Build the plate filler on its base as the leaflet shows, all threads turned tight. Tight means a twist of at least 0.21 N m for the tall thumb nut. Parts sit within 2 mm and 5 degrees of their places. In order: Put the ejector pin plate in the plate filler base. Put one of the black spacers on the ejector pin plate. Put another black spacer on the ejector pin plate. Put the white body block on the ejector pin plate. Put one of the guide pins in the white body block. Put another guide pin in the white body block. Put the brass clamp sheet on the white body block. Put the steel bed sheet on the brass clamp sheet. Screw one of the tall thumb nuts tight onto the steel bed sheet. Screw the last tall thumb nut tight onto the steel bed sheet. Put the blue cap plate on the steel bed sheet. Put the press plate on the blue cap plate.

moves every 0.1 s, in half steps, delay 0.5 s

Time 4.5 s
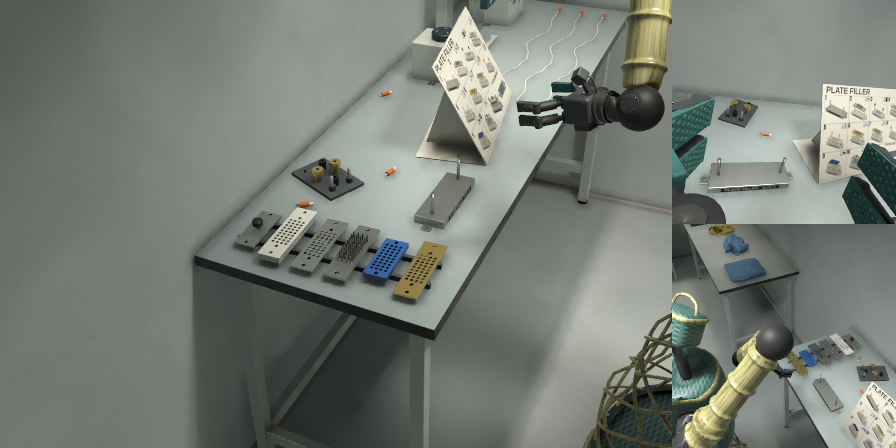C536 R594702634432527569572504569112e661596668

hold
B500500502
B500500506
B500500513
B500500520
B500500527
R498500498 B500500533
B500500538
B500500544
B500500550
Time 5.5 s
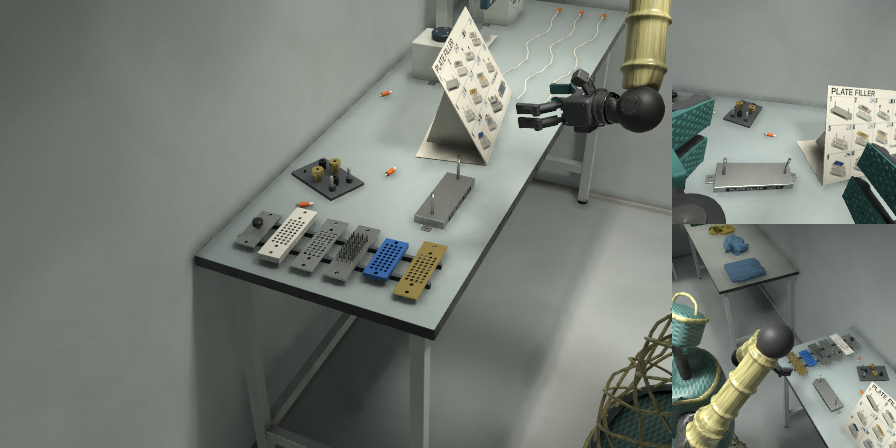C536 R592702631431527567570504571112e659596668

R500500498 B500500555
B500500560
B500500564
B500500568
B500500572
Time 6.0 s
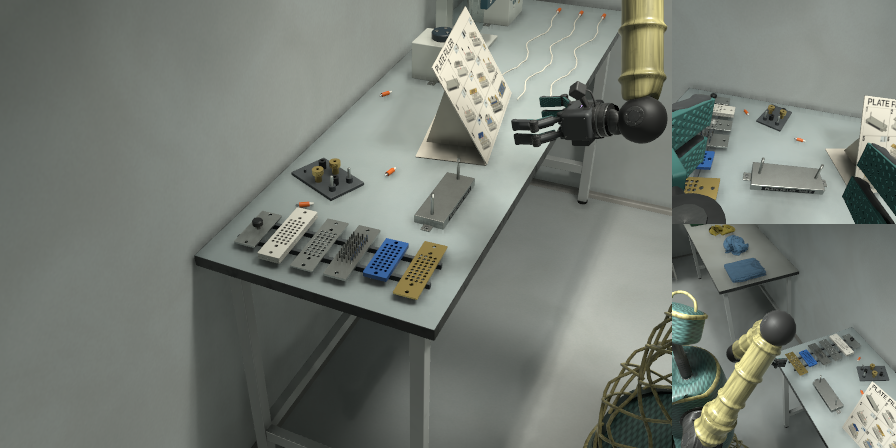C536 R584702611421527555558504582112e644597658

B500500576
B500500578
B500500580
B500500582
R501500498 B500500584
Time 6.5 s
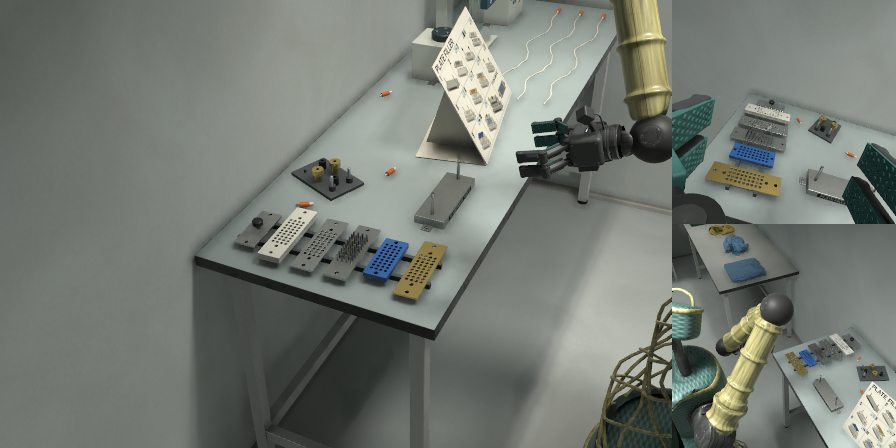C536 R579702584411527536538504592112e629597645

B500500585
B500500584
B500500584
B500500583
B500500582
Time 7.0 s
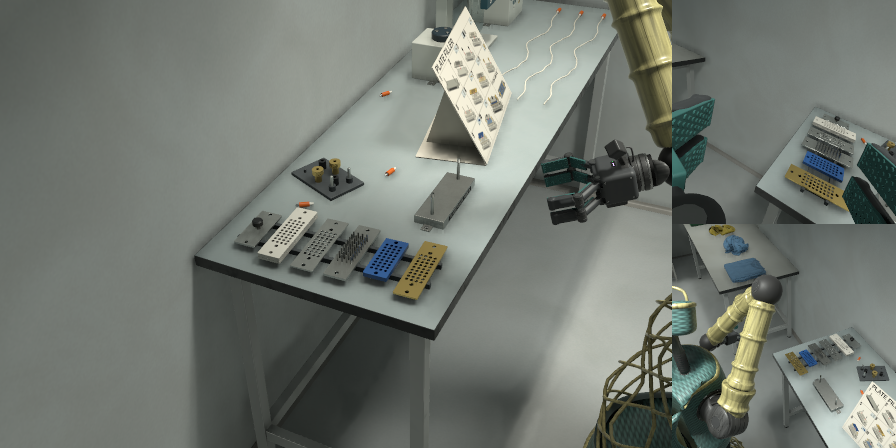C536 R582702546404527508509504600112e611597619

B500500580
B500500578
B500500575
B500500572
B500500568
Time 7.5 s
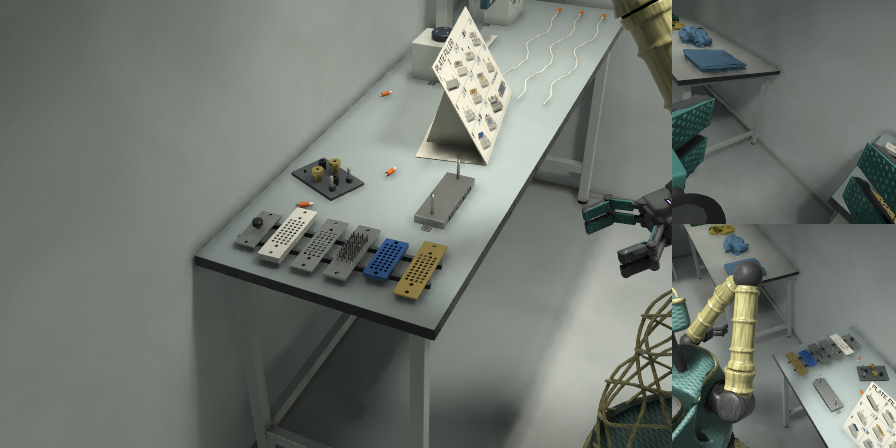C536 R598702508406527477477504597112e602597587

B500500564
B500500559
B500500554
R498500500 B500500549
B500500544
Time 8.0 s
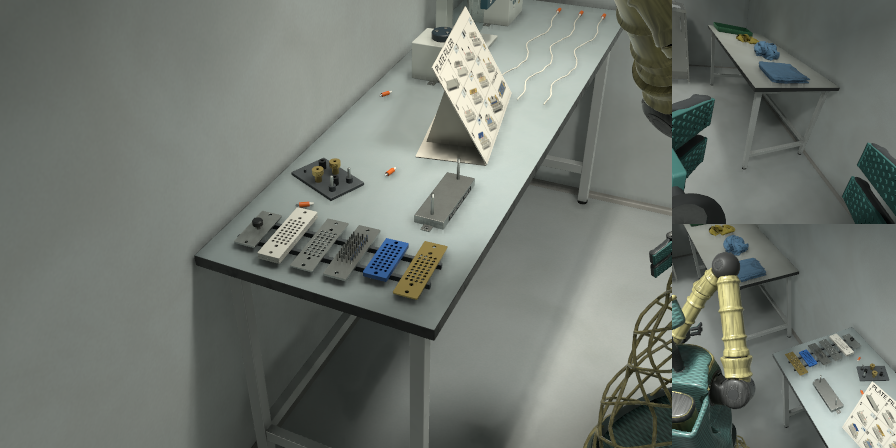C536 R623702479418527449448504586112e604597552

B500500538
R500498502 B500500532
B500500526
B500500519
B500500512
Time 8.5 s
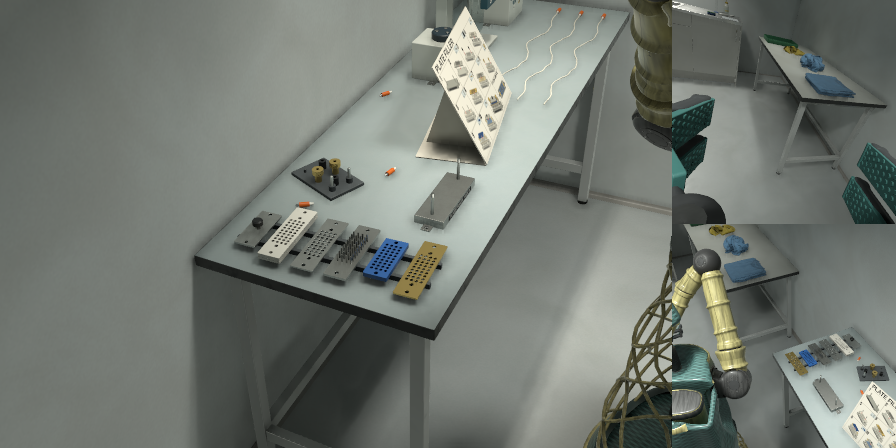C536 R642702465429527435433504575112e609597535

R498500502 B500500506
B503500502
B511500500
B521500499
B531500500
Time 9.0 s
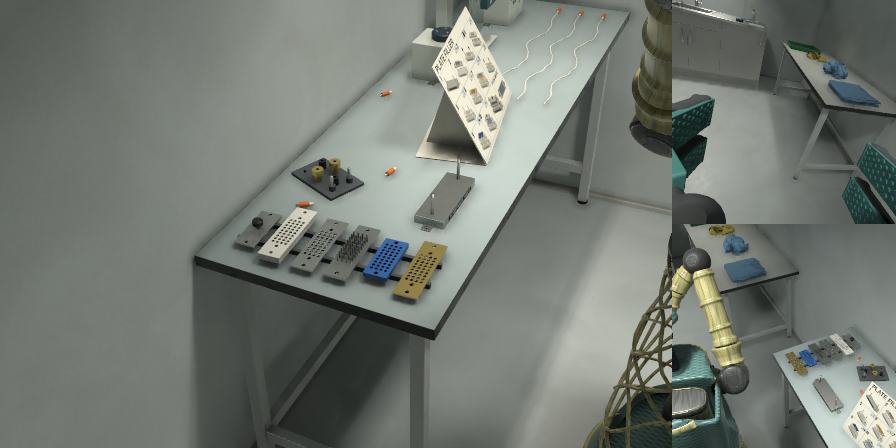C536 R654702460436527428426504567112e614596525

B540500500
B548500500
B554500500
B560500501
B564500501
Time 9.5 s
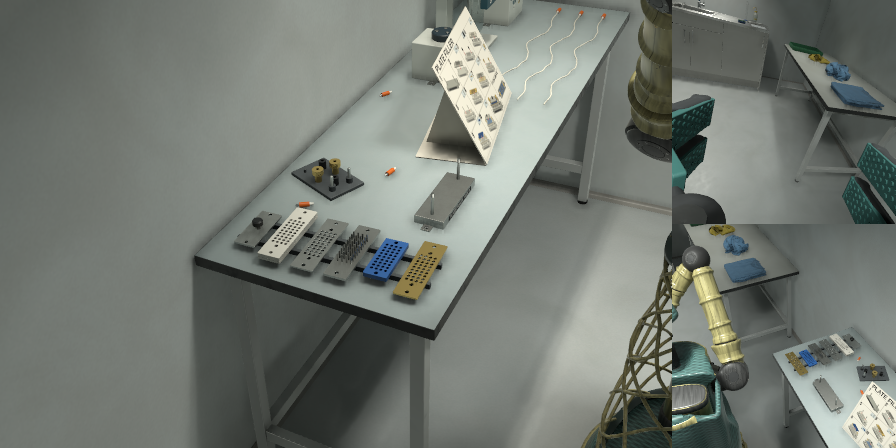C536 R650702455436526428426504567112e611596521

B567500501
B568500501
B568500500
B566500500
B562500501
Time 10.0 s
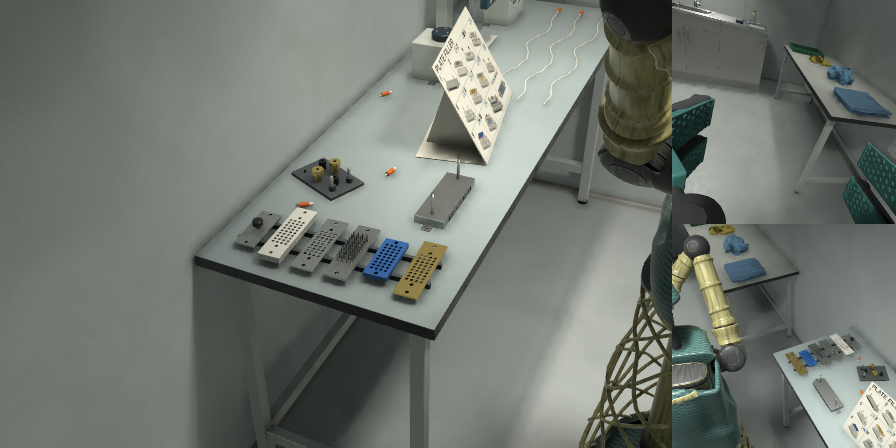C536 R631702434436527428426504567112e593596501

B557500501
B551500500
B543500500
B534500501
B524500501
